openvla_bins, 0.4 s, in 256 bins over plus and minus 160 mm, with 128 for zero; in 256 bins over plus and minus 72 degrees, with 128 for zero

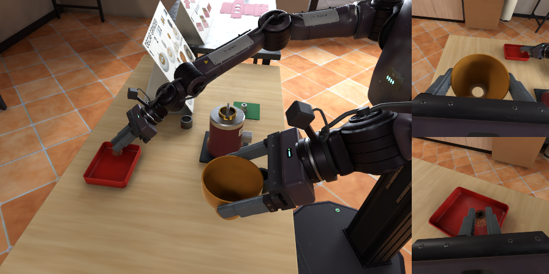R -257 21 838, -77 63 12, -40 -62 68, 19. L 39 72 458, -83 32 45, 15 -66 74, 94. Base. Camera 641, 2 -75 -67

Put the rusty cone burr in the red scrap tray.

127 142 140 128 128 128 1 128 128 128 128 128 128 205 128 128 128
